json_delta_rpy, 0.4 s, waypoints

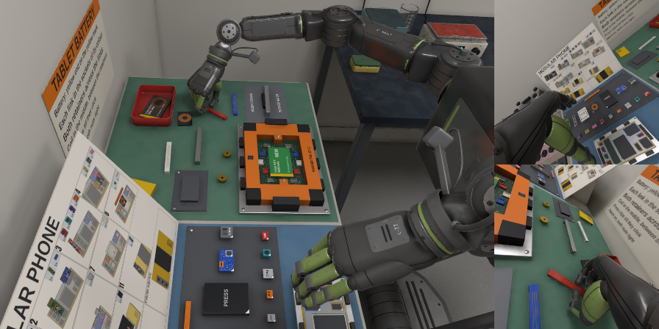R 612 -352 -7, 2 2 -100, 61 79 3, 1, tips 18 34 106, 19 57 108, 6 44 64, -10 41 57, -21 39 53. L 409 295 247, 0 0 -100, -100 0 0, 96, tips 15 12 123, 21 -106 124, 4 -106 125, -13 -107 122, -28 -104 102. Base. Camera 575 534 710, -7 -68 -73, -100 3 7

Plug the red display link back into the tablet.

{"right": {"position": {"x": -0.3, "y": -0.4, "z": 22.6}, "grip": 0.00, "thumb": {"thumb_x": 0.1, "thumb_y": 6.0, "thumb_z": -3.0}, "index": {"index_x": 1.1, "index_y": -5.9, "index_z": -3.2}, "middle": {"middle_x": 0.0, "middle_y": 0.0, "middle_z": -0.1}, "ring": {"ring_x": -0.2, "ring_y": 0.2, "ring_z": -0.5}, "little": {"little_x": 0.7, "little_y": -0.2, "little_z": 0.5}}, "left": {"position": {"x": 0.0, "y": 0.1, "z": -0.1}, "rotation": {"roll": 0.0, "pitch": -0.1, "yaw": 0.0}}}
